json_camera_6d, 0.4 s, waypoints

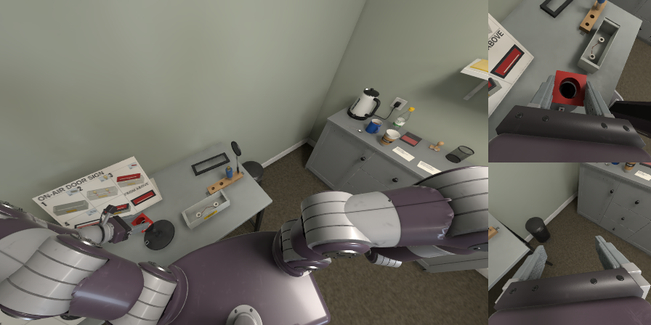R 391 183 630, 19 -19 96, 98 6 -18, 94. L -447 255 703, 36 5 93, 83 44 -35, 55. Base. Camera 922, 0 -61 -79
{"right": {"position": [0.391, 0.183, 0.630], "rotation": [0.025, -0.980, -0.197, 0.982, 0.061, -0.177], "gripper": 0.094}, "left": {"position": [-0.447, 0.255, 0.703], "rotation": [0.425, -0.898, -0.119, 0.830, 0.438, -0.346], "gripper": 0.055}, "base": [0.000, 0.000, 0.000]}

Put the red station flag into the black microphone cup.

{"right": {"position": [0.391, 0.183, 0.631], "rotation": [0.025, -0.980, -0.197, 0.982, 0.061, -0.178], "gripper": 0.094}, "left": {"position": [-0.448, 0.257, 0.705], "rotation": [0.425, -0.898, -0.117, 0.830, 0.438, -0.344], "gripper": 0.045}, "base": [0.000, 0.000, 0.000]}
